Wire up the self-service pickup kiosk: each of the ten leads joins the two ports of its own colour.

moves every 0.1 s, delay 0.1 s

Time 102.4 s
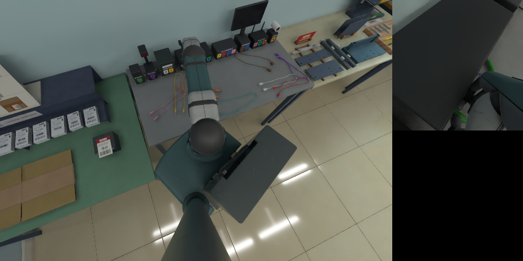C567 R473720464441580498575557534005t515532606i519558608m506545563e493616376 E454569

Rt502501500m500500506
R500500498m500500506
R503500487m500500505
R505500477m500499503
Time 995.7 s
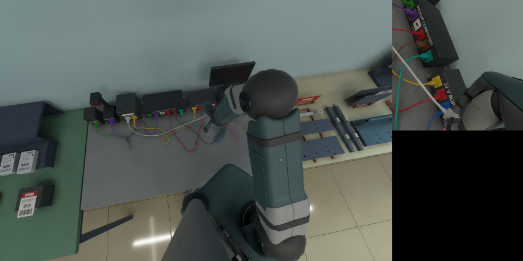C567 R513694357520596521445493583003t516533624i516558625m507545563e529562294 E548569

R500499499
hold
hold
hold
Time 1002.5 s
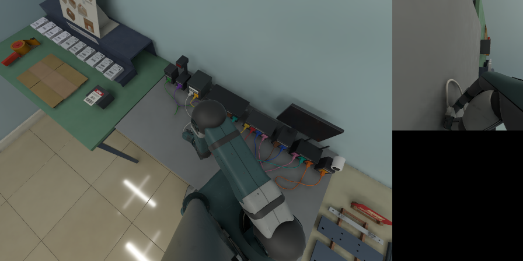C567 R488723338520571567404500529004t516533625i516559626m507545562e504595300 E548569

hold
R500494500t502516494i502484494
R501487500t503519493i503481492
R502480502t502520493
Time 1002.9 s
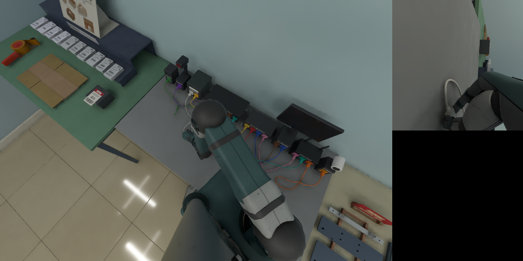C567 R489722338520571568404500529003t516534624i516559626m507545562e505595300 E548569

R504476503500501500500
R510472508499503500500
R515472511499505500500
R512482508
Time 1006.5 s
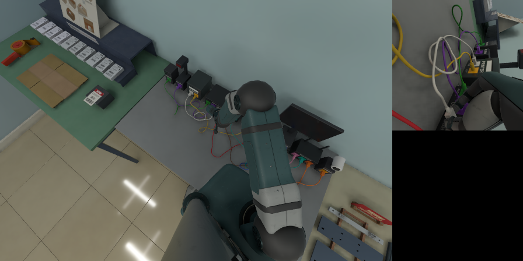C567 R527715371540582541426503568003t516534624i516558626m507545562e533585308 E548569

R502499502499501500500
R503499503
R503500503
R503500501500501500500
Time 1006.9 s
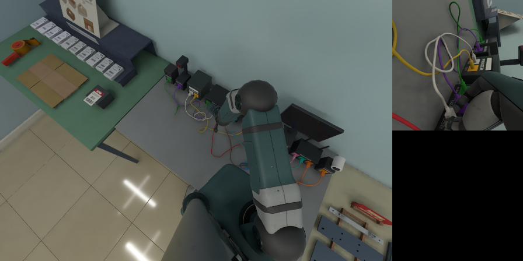C567 R528715372540583538428504569003t516534624i517558626m507545562e534584307 E548569

R502499500
R501499501
R500501502
R501501502
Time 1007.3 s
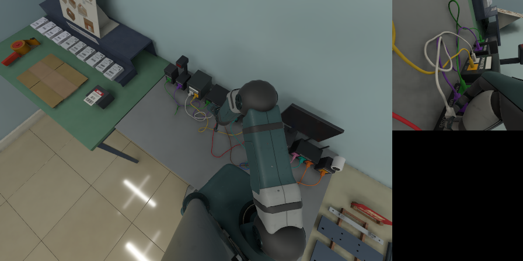C567 R528715372540583538428503569003t516534624i517558626m507545562e534584308 E548569

R502500501
R503499502
R503500503
R503500503
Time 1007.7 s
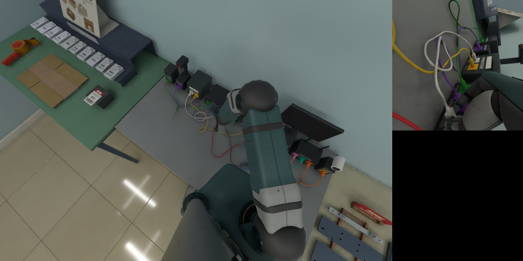C567 R529715372541583538428504570003t516534624i517558626m507545562e535585308 E548569

hold
hold
R504500503500501500500
R504500504
R505500504
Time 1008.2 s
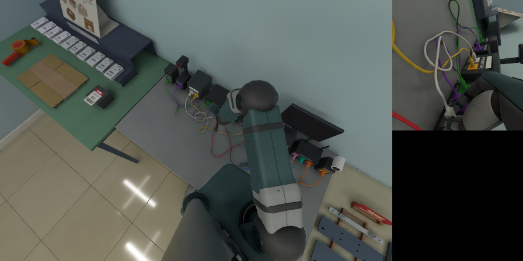C567 R529715373541583537428504570003t516534624i517558626m507545562e535585308 E548569

R505500504
hold
hold
hold
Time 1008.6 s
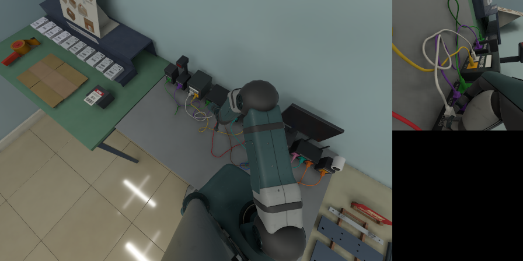C567 R529715373541583537429504570003t517534624i517558626m507545562e535585308 E548569

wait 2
R505501502501501500500
R506501503
R506501503
R506500504
R506500504500501500500
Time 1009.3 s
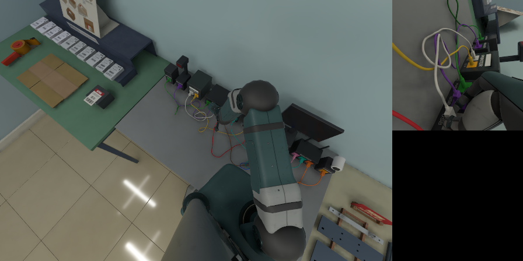C567 R530715374541583537429503570003t517534624i517558626m507545562e536585308 E548569

R507500505
hold
R506501505
hold
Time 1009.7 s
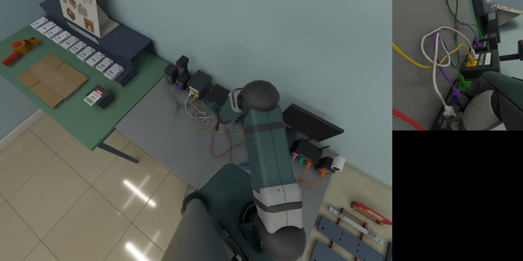C567 R531715374541583537429503571003t518534624i517559626m507545562e536585308 E548569

hold
hold
R503500500
R501500497t501525490i504475488
R501500498500500500500t500509497i501491497
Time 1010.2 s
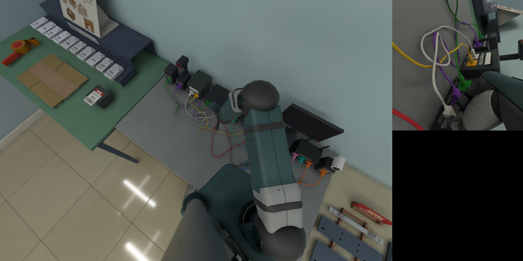C567 R531715374541583537429503571003t517534624i517559626m507545562e536585308 E548569

R502500499t501499500i501501500
Rt502496500i501502500
Rt501495500i500503500
R500497499t499493500i499505499m500499505
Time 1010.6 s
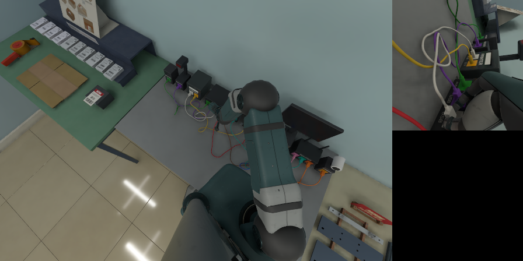C567 R530715374541583537429503571006t517532624i517562626m507545562e535585308 E548569

R498494497500499500500t498496500i498505499m500499506
R496491496i499503499m499501507
R495490495500499500500t499500500m500500506
R493487493500498500500t499501500i500499500m500500505
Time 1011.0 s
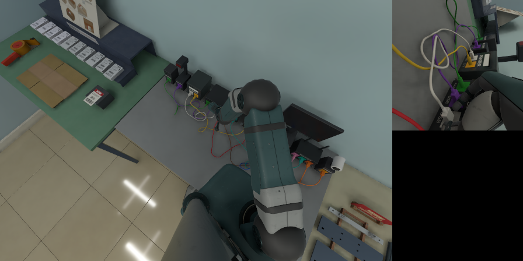C567 R530713373541583537429503570014t516527624i515567625m507544568e535583307 E548569

R492484491500498500500
R492483490500498500500m500500502
R492485490500498500500
R493487492500498500500
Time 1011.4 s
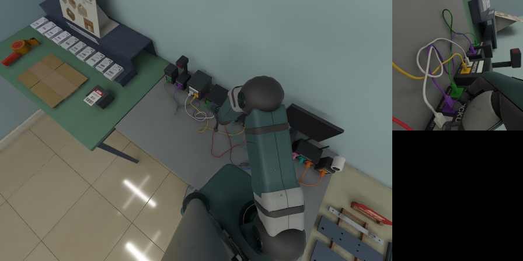C567 R527708370540583538427503569013t515528624i515566625m507544573e534577304 E548569

R494489493
R496493496
hold
hold
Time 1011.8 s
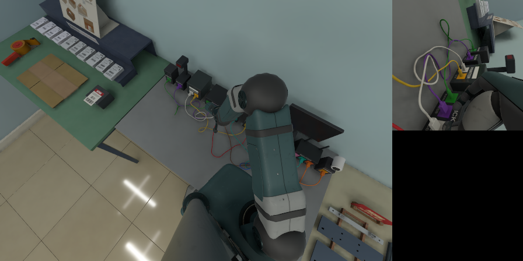C567 R524703367539583539426503567012t515528624i515566625m507544574e532572302 E548569

hold
R515493499496503499500t500487500i500512500
R531485499491506498500t500482500i500518500
R544479500487509498500t500484500
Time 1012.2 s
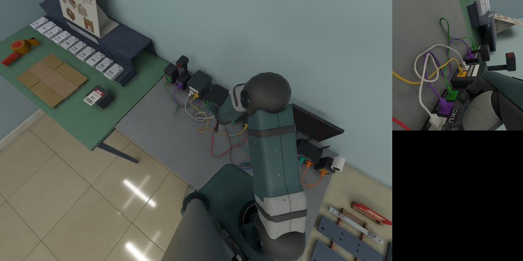C567 R528701366541584535428506569022t515521625i515573625m507544574e534571301 E548569

R550477500485510499500
R554475500484511499500
R555475498483511499500
R555476491484511500500
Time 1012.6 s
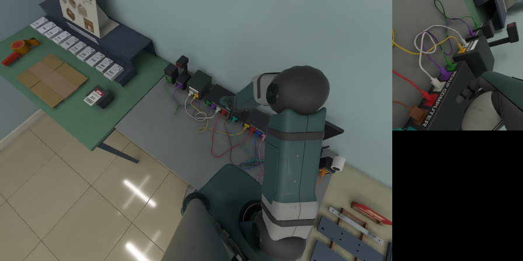C567 R548692365545588511438523575039t515509625i515584625m507544574e544562297 E548569

R554479483485511501500
R551482474486511501500
R548484468487511502500
R544486462488511502500
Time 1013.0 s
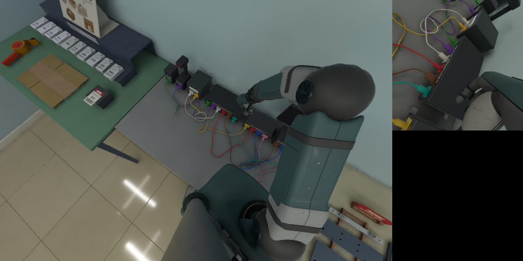C567 R568684356544589485450538578040t515509625i515584625m507544574e554556292 E548569

R541488457489511502500
R537491453490511502500
R533493454492510502500
R524495464494508502500
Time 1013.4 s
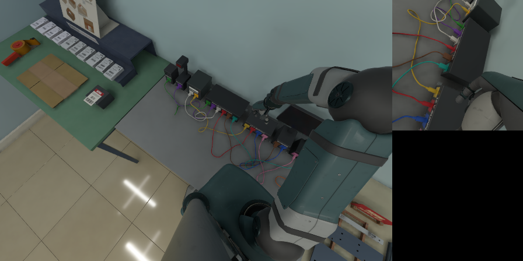C567 R581680340538587468459547578040t515509625i515584625m507544574e562550284 E548569

R516497475496505501500
R511499482497504501500
R510499481497504501500
R515497468496507502500
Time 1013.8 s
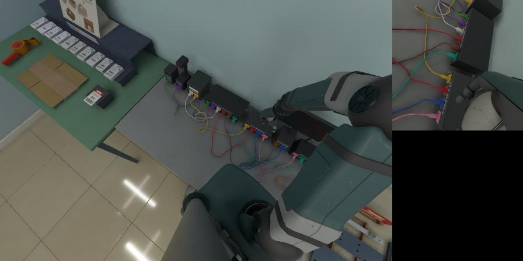C567 R589678327533585459465551579040t515509625i515584625m507544574e566547279 E548569

R521496455495510502500
R523496446495512502500
R522497445496513502500
R520498445496514502500
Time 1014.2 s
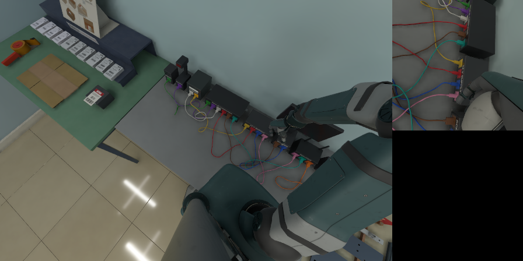C567 R595677311526583451474555579040t515509625i515584625m507544574e570543272 E548569

R518498443496515503500
R516499442497516502500
R515499442498517502500
R514500442498518502500
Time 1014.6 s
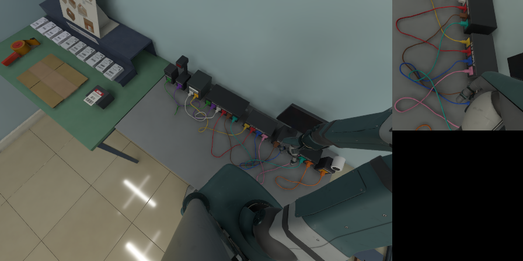C567 R602676285510581443491558581040t515509625i515584625m507544574e575539262 E548569

R512500441498519502500
R511500441499520502500
R510501440499522501500
R509501441500523501500
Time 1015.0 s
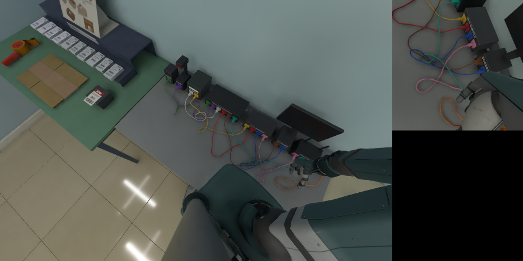C567 R606676261491580441512560579040t515509625i515584625m507544574e579537250 E548569

R507502440500524501500
R507502440500525500500
R506502439500527500500
R506502440500527500500
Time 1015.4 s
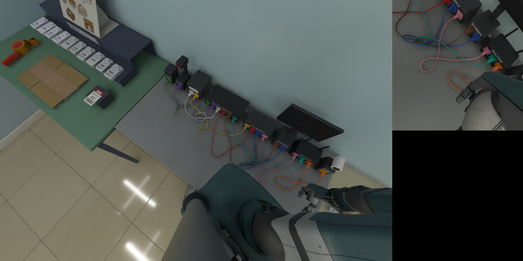C567 R608677237471580447538560570040t515509625i515584625m507544574e583536237 E548569

R505502439500527500500
R505502439500526500500
R505502439500525499500
R505502441500523499500
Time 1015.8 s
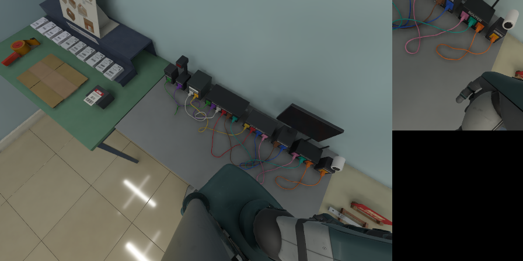C567 R609677215455580460559561553040t515509625i515584625m507544574e585536223 E548569

R505502444500521499500
R504502453500517500500
R503502463500513500500
R502501478
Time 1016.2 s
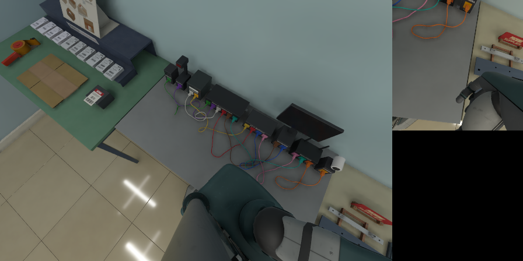C567 R610678192444580476573561532040t515509625i515584625m507544574e586539210 E548569

R501500492500502499500
hold
hold
R501500500500500500500
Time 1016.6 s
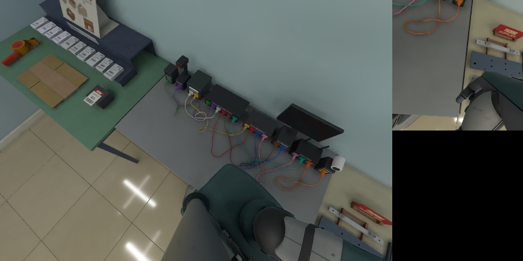C567 R611678188444580478574560529040t515509625i515584625m507544574e586540206 E548569

hold
hold
R500500500
hold
